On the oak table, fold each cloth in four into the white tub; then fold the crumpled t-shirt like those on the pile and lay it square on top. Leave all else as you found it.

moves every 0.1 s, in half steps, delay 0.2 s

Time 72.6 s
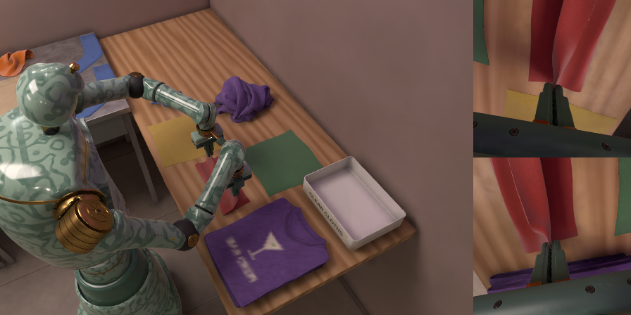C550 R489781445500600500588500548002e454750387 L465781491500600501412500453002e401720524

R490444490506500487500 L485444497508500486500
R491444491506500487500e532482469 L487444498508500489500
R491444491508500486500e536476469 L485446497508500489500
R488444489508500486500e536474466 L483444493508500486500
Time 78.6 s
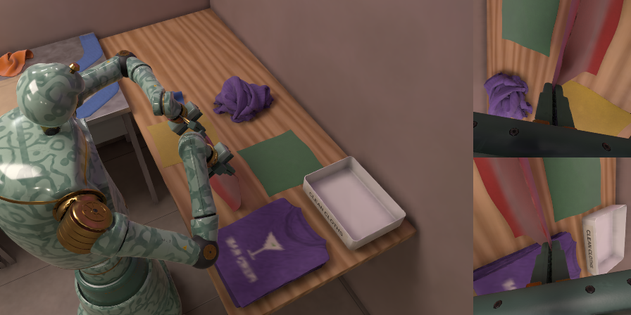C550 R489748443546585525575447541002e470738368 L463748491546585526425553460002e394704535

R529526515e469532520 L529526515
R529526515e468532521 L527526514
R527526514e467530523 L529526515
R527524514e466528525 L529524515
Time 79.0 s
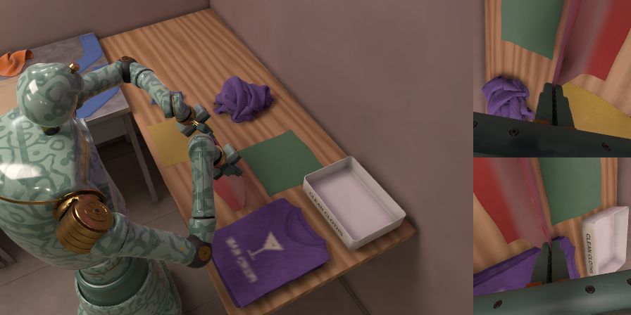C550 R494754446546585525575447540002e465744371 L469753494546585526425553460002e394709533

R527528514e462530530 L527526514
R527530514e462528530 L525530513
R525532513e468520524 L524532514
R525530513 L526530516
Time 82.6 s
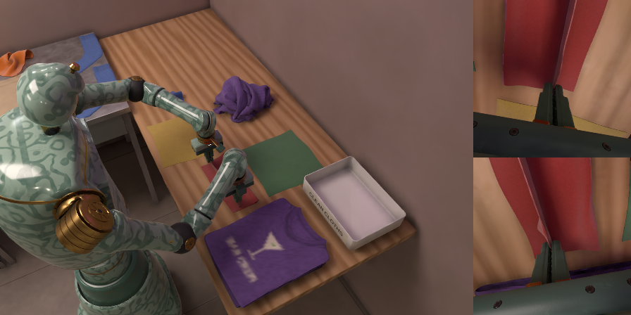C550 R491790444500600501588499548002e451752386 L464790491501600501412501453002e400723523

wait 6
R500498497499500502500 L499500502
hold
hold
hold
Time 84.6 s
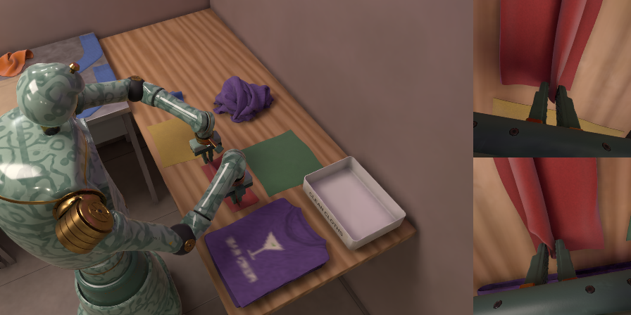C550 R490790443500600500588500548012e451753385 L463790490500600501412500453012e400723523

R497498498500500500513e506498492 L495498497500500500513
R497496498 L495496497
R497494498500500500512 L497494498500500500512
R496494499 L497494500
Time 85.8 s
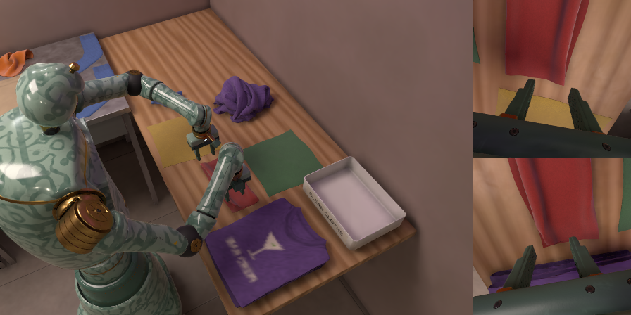C550 R489780442500600500588499548050e456749382 L461780489500600501412501453050e399719526

R498490499
hold
L498500499
R500498500500502500500 L496496502500498500500
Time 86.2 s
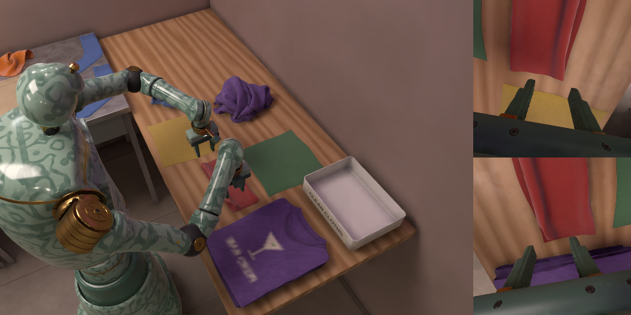C550 R489776442500600500588500548050e460747381 L462776490500600501412501453050e400715527

R500490500501506498500 L481480521500494497500
R498484499502510497500 L463462542502490494500
R498478499503512495500 L455452554503488492500
R498478499503512495497 L455452554503488492497
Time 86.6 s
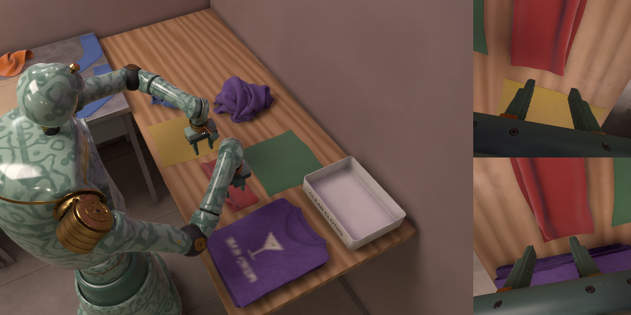C550 R489775442501600501589499545050e460746381 L459774492502600501413502451050e398715529

R500480497503512495500 L455452554503490492497
R500480497503510495500 L454452556503490492500
R500478497503510495500 L452452554503488492500
R498478499503512495500 L452452554503488492500
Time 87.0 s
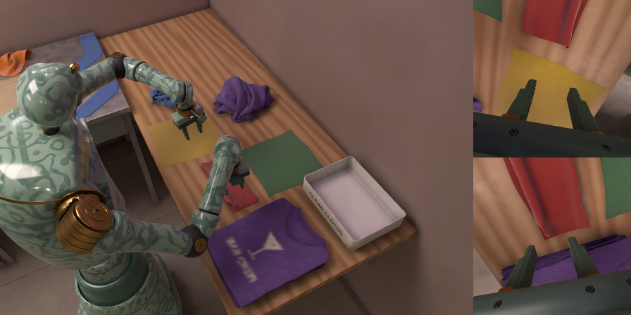C550 R489771442505600503593494537047e461746380 L450763504508600504418509444047e385708539

R501478498505512496500 L455452554503488492500
R501478498505512496500 L455452557503488492500
R500478497503512495500 L454450556503488492500
R498478499503512495497 L454452556503488492497
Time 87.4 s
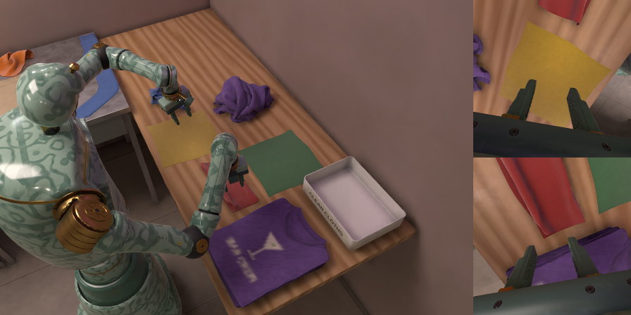C550 R489767442508600505595491530047e462745379 L441755514513599506423514438047e370702545

R500478497503512495500 L454452556503488492497
R500480497503512495500 L455452554503488492500
R500480497503512495500 L455452554503488492500
R501480498505510496500 L457456551502490494500
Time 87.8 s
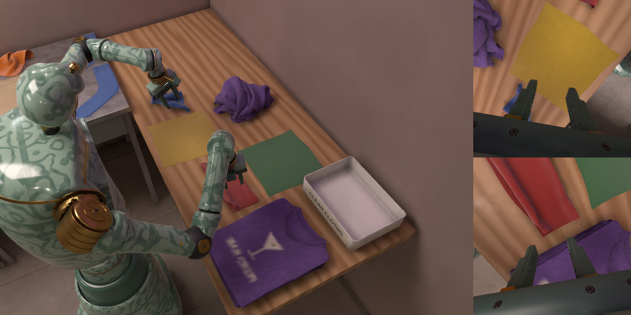C550 R489762441513599507597486520044e464743377 L430743528520598510431521431044e355697548

R500486500 L473472532502494497500
R498494499500502500500
hold
hold
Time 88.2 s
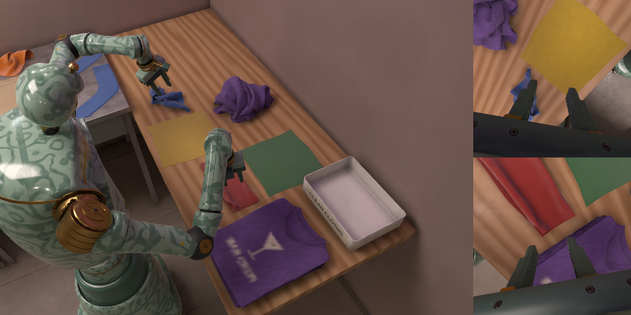C550 R489759441516598509598483514044e466741376 L423736536523596513436525427044e342694548

R500500500
R502500501500498497500
R504500501499496494500
R509498501497490490500
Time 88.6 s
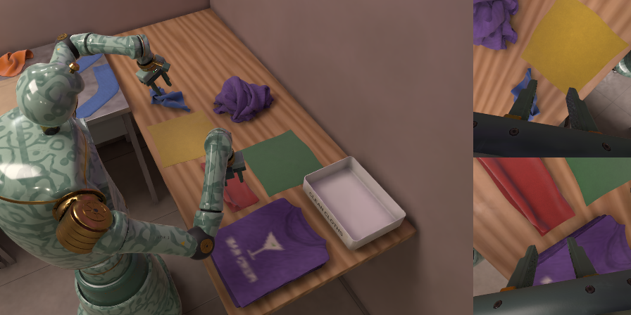C550 R489759441516598508598483514044e466741376 L424736536523597513436525427044e342694548

R515496503496484485500
R521494508494478477500
R525492513492472473500e503498502
R529486515490468466500
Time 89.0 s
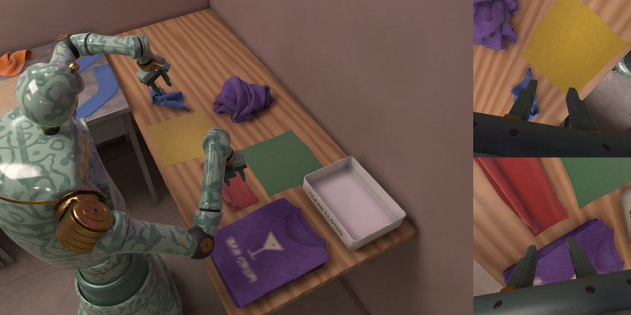C550 R492759442523597508594475523044e466741376 L424736536523597513436525427044e342694548

R533480519487464459500
R533474526485458455500
R532466535481452450500
R529458542477448445500
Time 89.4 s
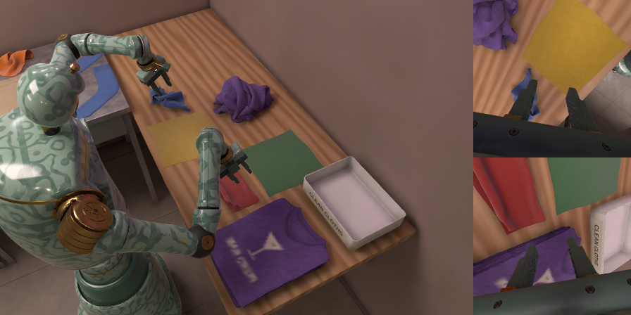C550 R498756445546588509576456548044e467741377 L424736536523597513436525427044e342694548

R523448550475444438500
R513436558471440433500
R499426568470438428500e494502508
R483418576468440424500e491506509
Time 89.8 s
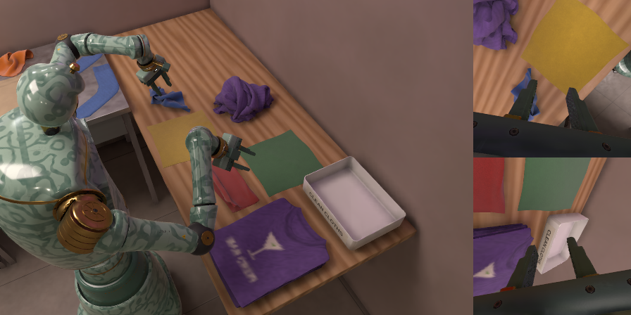C550 R504746455573566520529445578044e466740379 L424736536523597513436525427044e342694548

R464414582466440415500e491506509
R451412580467444411500e493506503
R443416570473452410500e492510497
R443424557477460411500e490516490
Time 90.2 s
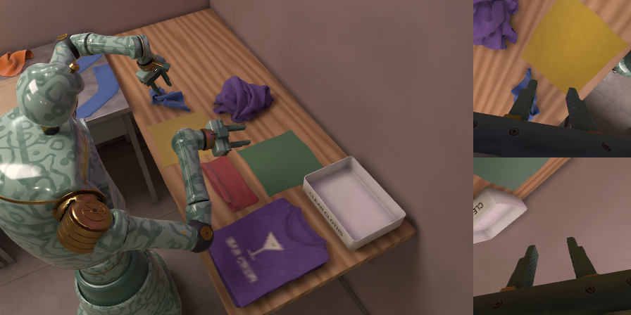C550 R500729471586526544465468588044e466740381 L424736536523597513436525427044e342694548

R445436544482468411500e487522484
R445450537483472412500e485524480
R437472531482474414500e483526476
R425494530478474413500e482526473
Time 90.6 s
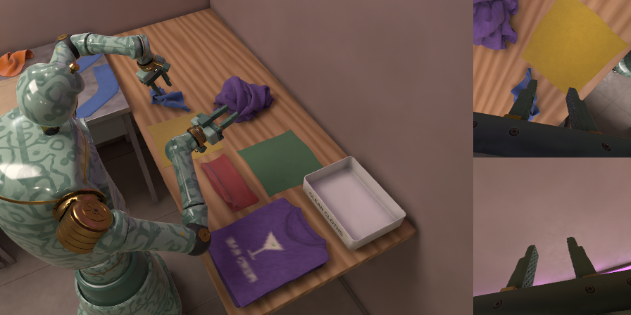C550 R490715482576488563437509577044e464743380 L424736536523597513436525427044e342694548

R411520533473472413500e481526472
R400548535466470415500e480524473
R393572537463468420500e483518479
R392584539461462426500e491510489
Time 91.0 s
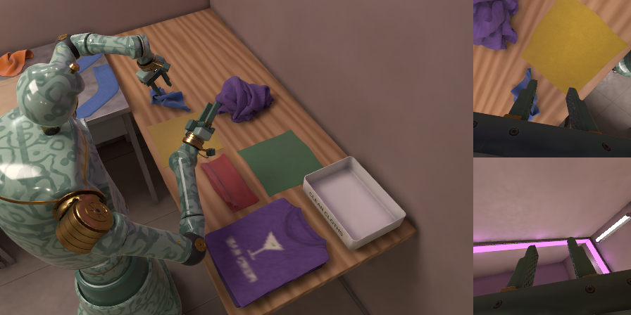C550 R471714490540459582449564557044e460749375 L424736536523597513436525427044e342694548

R394588543459456437500e499500504
R402582546457452450500e507490522
R410574545454452461500e515478538
R425574538451456466500e519470545
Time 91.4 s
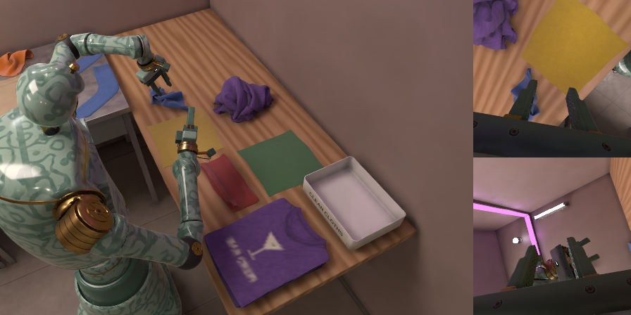C550 R449731499497474597478594525044e457751373 L424736536523597513436525427044e342694548

R443578526449462469500e519466545
R460582516446468469500e518466547
R478582504444474468500e517464546
R499578494444480465500e513464544
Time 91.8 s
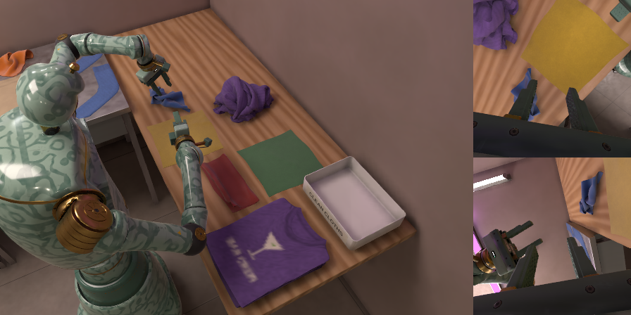C550 R434747506466513593501599487044e460746381 L424736536523597513436525427044e342694548

R515574486445486464500e510464541
R527568480448492463500e508464540
R540558474450496463500e508464537
R551544472453500462500e506466536
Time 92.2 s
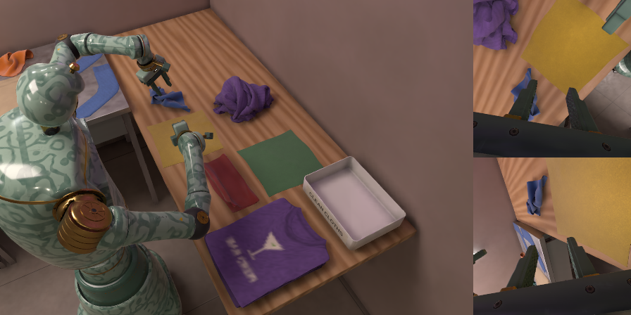C550 R434764504463555575528584453044e462740390 L424736536523597513436525427044e342694548

R558532470455504463500e505468535
R561522469459506464500e503468531
R562512470464508465500e502470528
R562504470468508465500e500472524
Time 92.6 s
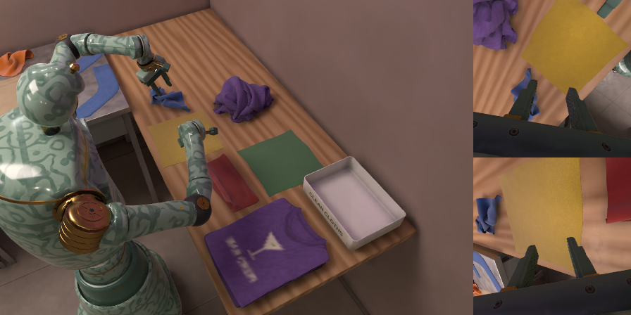C550 R445773499482584552546554429044e464733398 L424736536523597513436525427044e342694548

R560496474472510466500e498476523
R556488476477510470500e498478520
R550486477480508473500e499480519
R544484479481508475500e499482516
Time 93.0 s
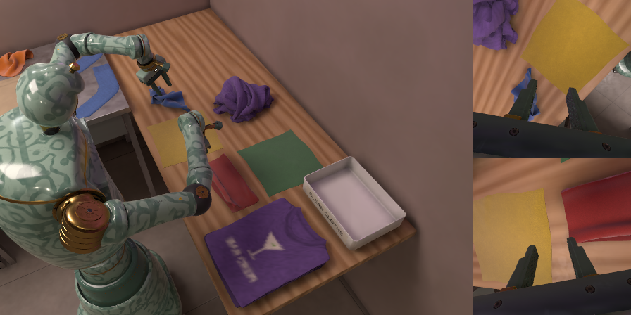C550 R457774493504594535551528419044e464727403 L424736536523597513436525427044e342694548

R537484482483506479500e499486516
R530484489488506482500e498488510
R523486492492504487500
R516490491494504491500
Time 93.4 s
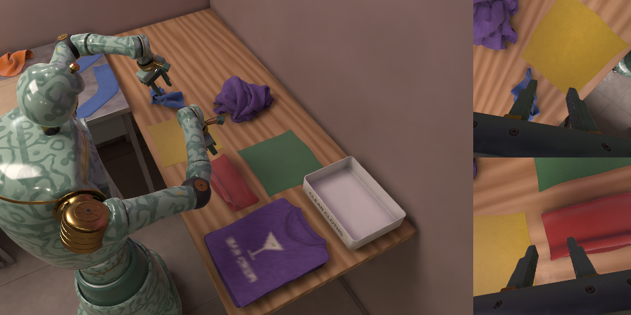C550 R468770489524595520549506413044e464723406 L424736536523597513436525427044e342694548

R509494494
R503498500500500497500
hold
hold
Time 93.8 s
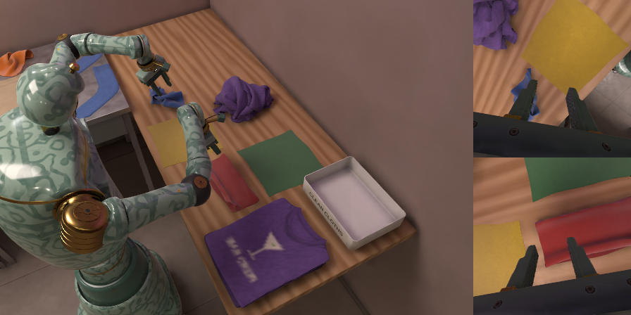C550 R471769488530594516547500412044e464722407 L424736536523597513436525427044e342694548

hold
R500526500
R502554501
R503566502
R502566504
